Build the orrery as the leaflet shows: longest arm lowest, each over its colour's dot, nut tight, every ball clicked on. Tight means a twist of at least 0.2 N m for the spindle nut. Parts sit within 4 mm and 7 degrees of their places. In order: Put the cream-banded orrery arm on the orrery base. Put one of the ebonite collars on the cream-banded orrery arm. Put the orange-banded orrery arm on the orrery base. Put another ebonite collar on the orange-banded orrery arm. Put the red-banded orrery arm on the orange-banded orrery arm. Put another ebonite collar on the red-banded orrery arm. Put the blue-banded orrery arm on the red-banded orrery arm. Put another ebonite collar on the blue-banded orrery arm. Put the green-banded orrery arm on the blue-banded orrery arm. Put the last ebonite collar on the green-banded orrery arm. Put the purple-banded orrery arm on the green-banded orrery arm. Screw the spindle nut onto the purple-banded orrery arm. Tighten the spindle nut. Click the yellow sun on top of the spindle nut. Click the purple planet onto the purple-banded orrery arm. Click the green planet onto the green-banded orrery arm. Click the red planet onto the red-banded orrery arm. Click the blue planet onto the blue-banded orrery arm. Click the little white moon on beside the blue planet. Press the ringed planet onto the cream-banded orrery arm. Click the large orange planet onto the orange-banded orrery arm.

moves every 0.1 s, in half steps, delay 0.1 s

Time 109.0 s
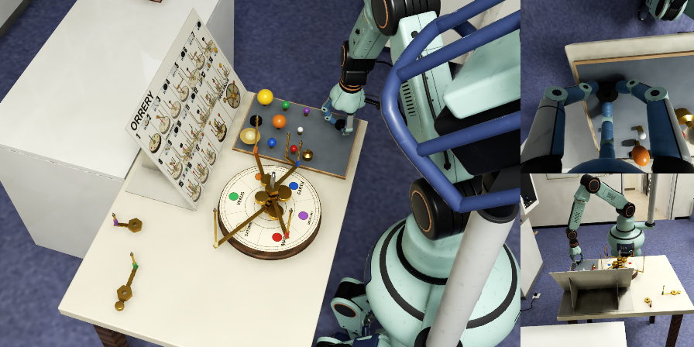C554 R567808518500600500422501438029t500477645i520511645m480511645e571670474

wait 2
R500484500
R500466500
R500448500
R500438500
R499432498
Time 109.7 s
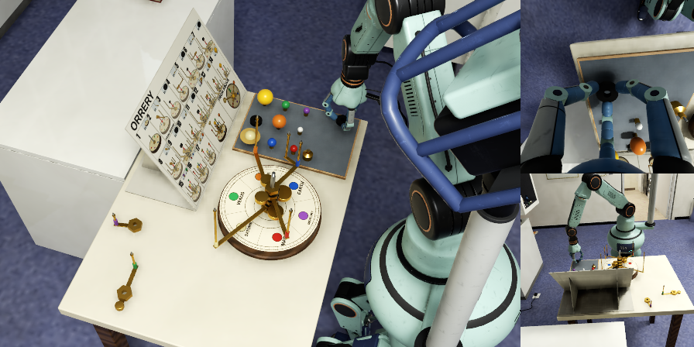C554 R567801518500600501422501438029t500477645i520511645m480511645e572665470

R497432495
R493434490
R488436484
R479434471
R467434457
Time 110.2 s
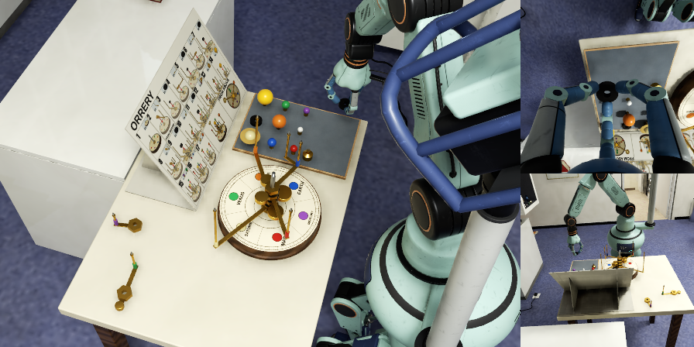C554 R566783516500600501422501438029t500477645i520511645m480511645e574654458

R457440440
R449448428
R445456424
R443460423
R444462422
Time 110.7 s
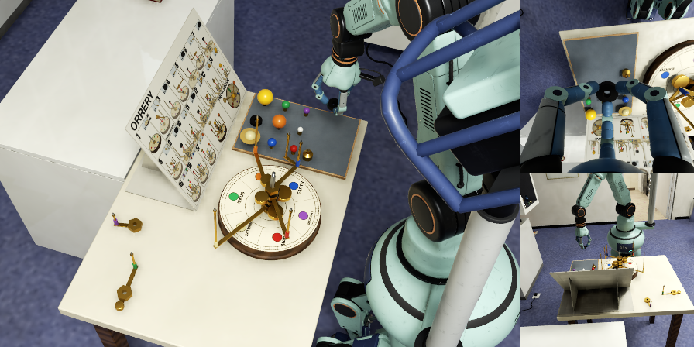C554 R554767500501600501422501438029t500477645i520511645m480511645e573644439

R442460419
R443460420
R440460420
R441462421
R440462420
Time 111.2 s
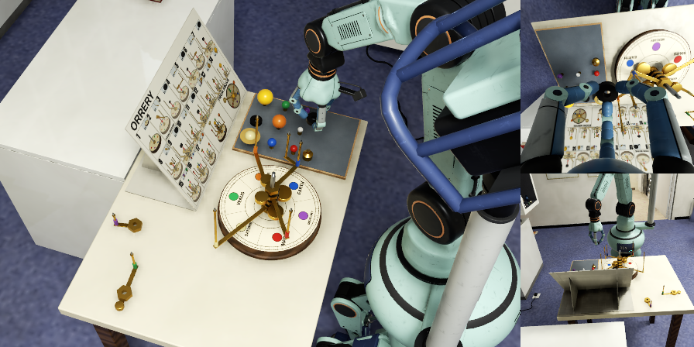C554 R538756478501600502422502438029t500477645i520511645m480511645e575638422

R443462420
R443466420
R441482421
R443506423
R458540444500500500500
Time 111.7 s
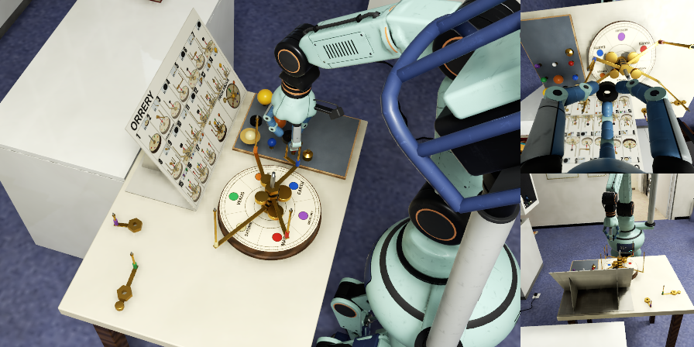C554 R523747456501600502422502438029t500477645i520511645m480511645e580635412

R475568469
R488570487
R497554495
R502530499498500501500
R500510500
